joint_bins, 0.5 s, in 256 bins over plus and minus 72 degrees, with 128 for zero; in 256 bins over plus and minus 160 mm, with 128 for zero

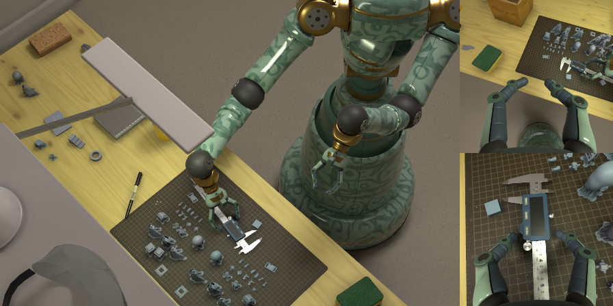R joints 34 38 10 64 62 -80 29, 487 -384 14, 51 39 -77, 60 -80 0, 44, tips 0 -28 96, 0 27 97. L joints 56 -23 -34 84 2 -91 105, 490 -165 197, 62 -36 -70, -50 -87 0, 19, tips 0 15 96, 0 -15 97. Torso joints 281. Camera 1278 -300 1629, -52 -5 -85, -3 100 -4

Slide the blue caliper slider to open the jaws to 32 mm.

128 128 128 127 128 128 128 104 128 133 128 128 124 128 128 128 128 128 128 128 128 57 128 128 128 128 128 128 128
